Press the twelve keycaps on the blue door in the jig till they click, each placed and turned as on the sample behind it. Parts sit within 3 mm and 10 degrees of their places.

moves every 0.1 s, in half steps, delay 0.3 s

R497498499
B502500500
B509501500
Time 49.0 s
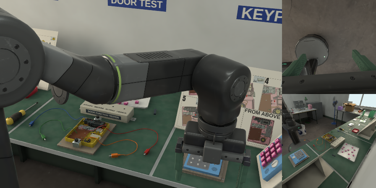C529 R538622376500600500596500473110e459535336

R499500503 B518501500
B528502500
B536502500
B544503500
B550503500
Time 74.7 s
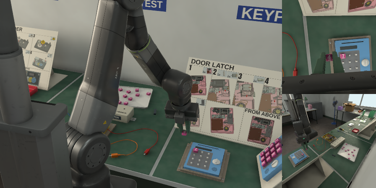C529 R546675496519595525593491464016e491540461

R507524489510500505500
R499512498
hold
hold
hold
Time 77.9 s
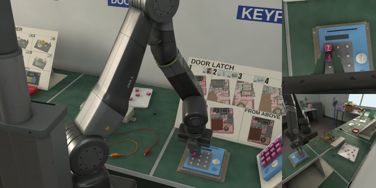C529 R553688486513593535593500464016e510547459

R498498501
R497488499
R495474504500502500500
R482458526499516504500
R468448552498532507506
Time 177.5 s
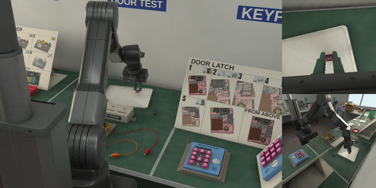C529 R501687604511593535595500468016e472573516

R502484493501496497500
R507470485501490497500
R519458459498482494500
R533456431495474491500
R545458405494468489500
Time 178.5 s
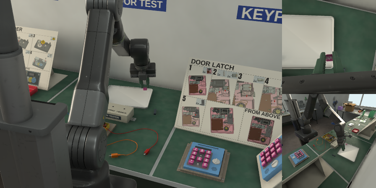C529 R511674584511593534599490495016e476558500

R559494379488464483500
R559496379488464483500
R557498380486462486500
R557502380484462491500
R554504379484462502500
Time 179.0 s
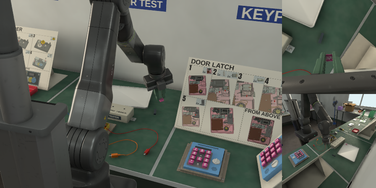C529 R527671552515595529592476532016e482548483

R552506379484460510500
R550508380485458518500
R548510381487456524500
R547514383492456526500
R545520388496458529500
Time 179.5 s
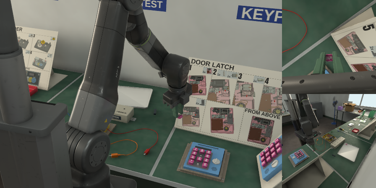C529 R542672519508597522573479566016e491543470

R536530406500464530500
R527538429503470526500
R512536457503480520500
R502526482503488514500
R499512496
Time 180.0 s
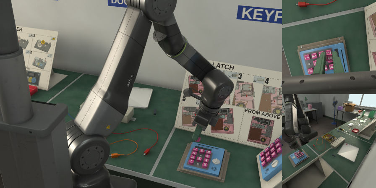C529 R555677489477596514544497590016e511549462

R499504498
hold
hold
hold
hold
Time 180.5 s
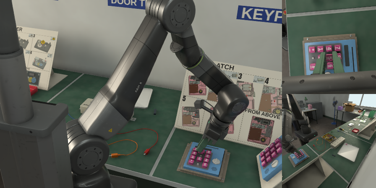C529 R556683483465593513535500594016e521555463

R496498501
hold
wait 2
R498512501500502500500
R498522501500504500500
R497522499500504500500
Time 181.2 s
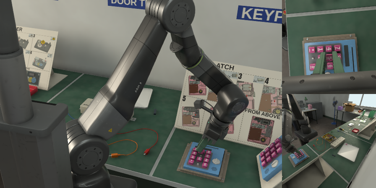C529 R556683483465593513535500594016e521555463

R499514498
R497506499
hold
R497498499
hold
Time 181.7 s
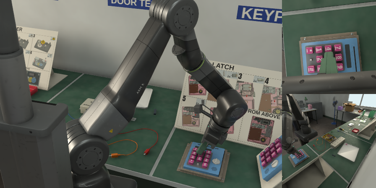C529 R556688483465593514537500593000e524557464

R498502501
R498504501
R498508501
R497512499
R497514499
hold
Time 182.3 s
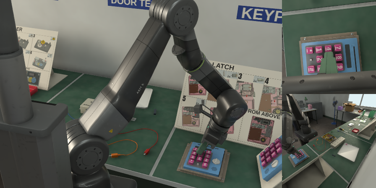C529 R556688483465593514537500593000e524557464

R498512501
hold
hold
R498498501
R495482504499502498500
R476464528496512495500
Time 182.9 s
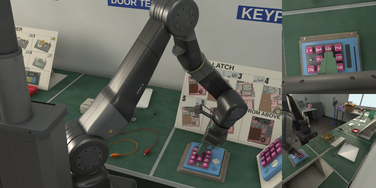C529 R556688483465593514537500593000e524557464

R455456552493524492528
R440466575493530486500
R435482585494534479500
R432492590498536475500
R433494592503536471500
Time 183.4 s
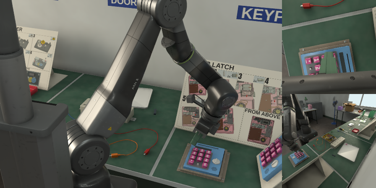C529 R548681494474595515551501586000e511550466

R433494592507538472500
R431492593511538477500
R432490595513536483500
R432486595513536489500
R429484593512534498500
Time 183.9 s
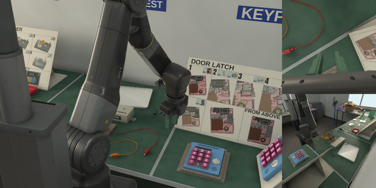C529 R532679517501598520574486566028e493545472

R429482593513532506500
R429480593512532510500
R427480592510532516500
R424484589509532518500
R423488587509532518500
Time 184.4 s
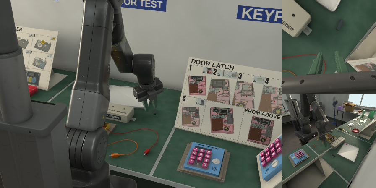C529 R511675545512595528591478534028e475545481

R420494586508532516500
R415502584506530517500
R414510580506530517500
R414518575505532515500
R415528571504532511500
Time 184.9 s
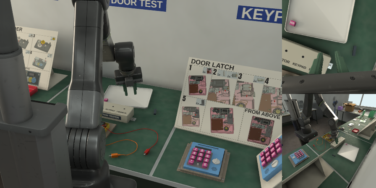C529 R489673570507595532600492504028e466550490

R419538565505530509500
R435546551504528505500
R455546535503524501500
R477538519502516499500
R491526505501510497500
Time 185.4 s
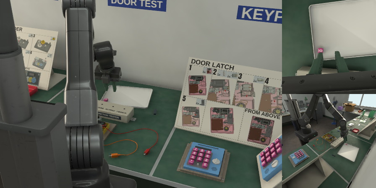C529 R467682589508594533597501475028e454561504

R499512498
hold
hold
hold
hold
